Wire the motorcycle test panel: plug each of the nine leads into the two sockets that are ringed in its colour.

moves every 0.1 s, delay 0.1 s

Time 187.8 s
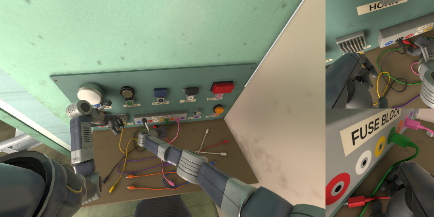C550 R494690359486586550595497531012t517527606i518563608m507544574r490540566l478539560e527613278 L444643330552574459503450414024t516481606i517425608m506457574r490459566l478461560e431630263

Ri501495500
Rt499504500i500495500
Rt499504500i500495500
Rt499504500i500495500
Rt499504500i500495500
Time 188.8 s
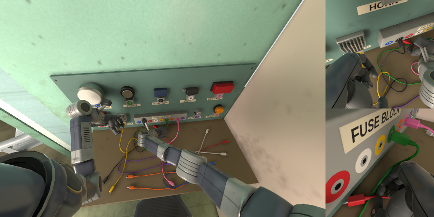C550 R493690359486586550595497531000t518535607i519551609m507544574r490540566l478539560e526613278 L444643330552574459503450414024t516481606i517425608m506457574r490459566l478461560e431630263

Rt500513493i502488491m500500498r500500498l500501499
Rt502524483i505479481m500500497r500500497l501500497
Rt504530476i507474474m500500497
Rm500500497r500500497l501501497
Rt504529477m500500497r500500497l501501497
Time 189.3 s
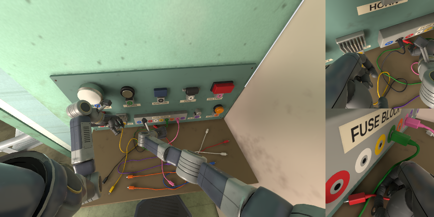C550 R494690359487586550595497532000t519538606i520550607m507544572r490540563l479539557e526613278 L444643330552574459503450414024t516481606i517425608m506457574r490459566l478461560e431630263

Rm500500497
Ri507474475m500500497r500500497l500500498
hold
Rt503521484i505482483m499500500r500501500
Rt501507496i501498495m499500502r500500502l500499503
Rt499494500i498512500m500501504r500501505l500499504
Rt499492501i498513501m500501504
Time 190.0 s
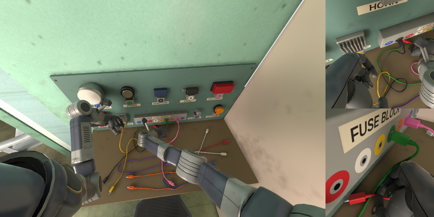C550 R494690359486586550595497532000t519538606i519551607m506544568r490540560l479540554e526613278 L444643330552574459503450414024t516481606i517425608m506457574r490459566l478461560e431630263

Rt498490501i498513501m500500502r500500504l500500503
Rt499492502i499506501m500500502l501500503
Rt499494501i500501500
R501500499m500500502
Ri500498500
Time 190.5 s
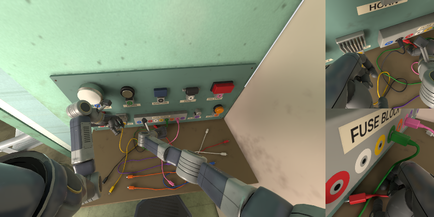C550 R494690359486586550595497531009t518530606i517565608m506544573r490540566l479539560e526613278 L444643330552574459503450414024t516481606i517425608m506457574r490459566l478461560e431630263

Rt499497502m500499501
R500500500500499500500t499498502
R499500501500497500500l500501500
R498501503500495500500
R498501504500495500500t499499501
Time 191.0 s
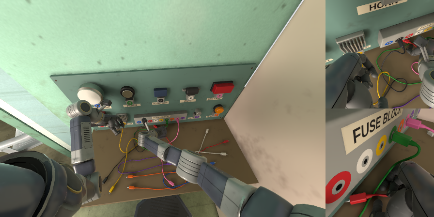C550 R493690359485586549594497533009t518529606i518563608m506543574r490540566l479539560e526613278 L444643330552574459503450414024t516481606i517425608m506457574r490459566l478461560e431630263

R499501504500496500500
R499501503500497500500l500499500
R500501501500498500500t499499501
hold
Rt500499502
